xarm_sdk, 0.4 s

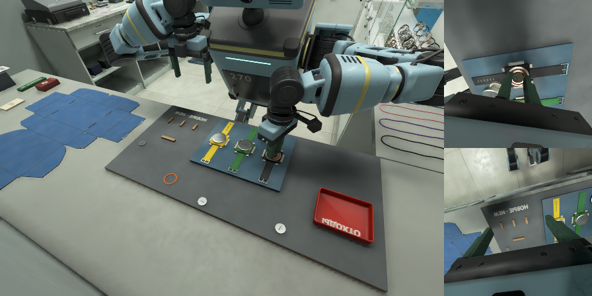R 341 -130 180, 0 0 -100, 0 100 0, 110. L 440 193 47, 0 0 -100, 93 -36 0, 23. Base. Camera 869 262 493, -61 -35 -71, -45 89 -5
right.set_servo_cartesian([341.2, -129.6, 179.8, -180.0, 0.1, 180.0])
right.set_gripper_position(850)
left.set_servo_cartesian([440.3, 192.6, 47.5, 179.8, -0.1, 69.0])
left.set_gripper_position(179)
base.move(0.0, 0.0, 0.0)

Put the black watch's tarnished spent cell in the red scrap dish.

right.set_servo_cartesian([341.5, -129.4, 179.8, -180.0, 0.0, 180.0])
left.set_servo_cartesian([440.3, 192.7, 50.1, 180.0, -0.1, 69.0])
left.set_gripper_position(132)
base.move(-0.2, -0.2, 0.0)
